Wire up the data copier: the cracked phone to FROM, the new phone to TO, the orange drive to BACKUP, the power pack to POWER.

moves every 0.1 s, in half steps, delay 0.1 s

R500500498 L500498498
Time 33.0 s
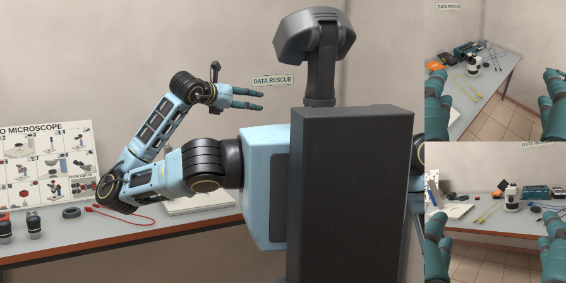C515 R619604573438510578578510561111t519434631i519566631m481566631r481434631e629637469 L518554564561529574579486440112t519566631i519434631m481434631r481566631e443600508

R500496498 L500496498
R500488498e500490500 L500490498e500490500
R500476498e500478500 L500478498e500480500
R500464498e498464500 L500464498e500466498
R500454498e500454500 L500452496e500454500
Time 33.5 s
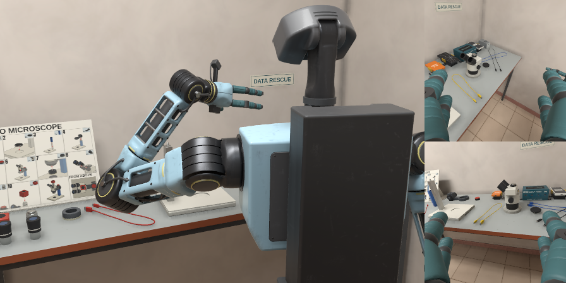C515 R619601573438510578578510561111t519434631i519566631m481566631r481434631e629634469 L518552564561529574579486440112t519566631i519434631m481434631r481566631e443597508

R500442498e504448502 L500442496e500444504
R500434498e508446505 L500434498e499436508
R500436498e506446504 L500436498e500438506
R500440498e502446502 L500440498e500442502
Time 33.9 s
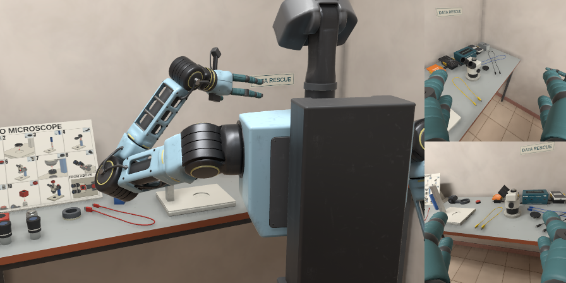C515 R619591573438510578578510561111t519434631i519566631m481566631r481434631e630626469 L518542564561529574579486440112t519566631i519434631m481434631r481566631e443587509

R500444498e500446500 L500444498e500446500
R500444498e500446500 L500444498e500446500
R500446498e498446500 L500446498e500448500
R500444498e500446500 L500444498e500446500
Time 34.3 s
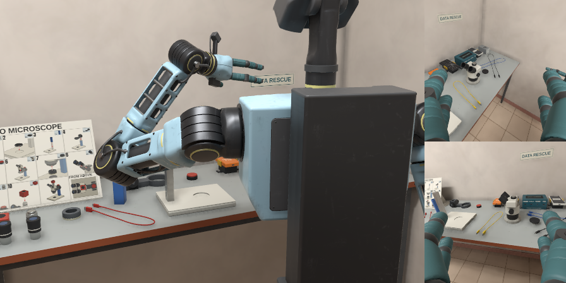C515 R619583573438510578578510561111t519434631i519566631m481566631r481434631e630617469 L518534564561529574579486440112t519566631i519434631m481434631r481566631e443578509

R500446498e498446500 L500446496e500448498
R500444498e500446500 L500444496e500446500
R500446498e498446500 L500446496e500448498
R500444498e500444500 L500444498e500446500
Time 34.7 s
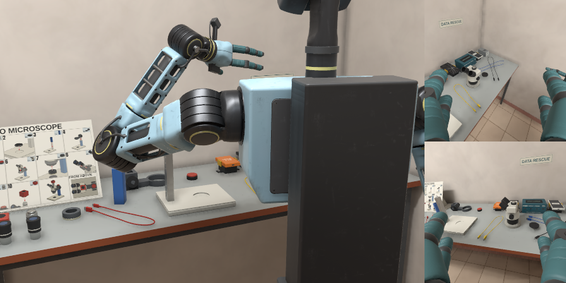C515 R619574573438510578578510561111t519434631i519566631m481566631r481434631e630608469 L518525564561529574579486440112t519566631i519434631m481434631r481566631e443570509

R500444498e500444500 L500444498e500444500
R500444498e500444500 L500444498e500444500
R500444496e500444500 L500444498e500446500
R500444496e500444500 L500444498e500444500
